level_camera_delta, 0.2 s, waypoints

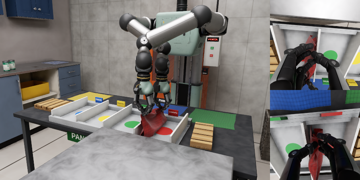R 141 371 1079, 0 100 0, 89 0 -45, 0, tips 0 -1 139, 23 15 146, 0 11 150, -23 16 146. L 39 338 924, 0 100 -1, -89 0 45, 0, tips 0 -2 141, 23 -13 145, 0 -18 146, -23 6 144. Base. Camera 460, 0 25 97, 100 -1 0

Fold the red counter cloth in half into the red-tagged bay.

R502500500500500500500t500518488i500500500m500471486r500500500 L502501499500500500501t500496498i500500500m500505499r500499500 B500500500
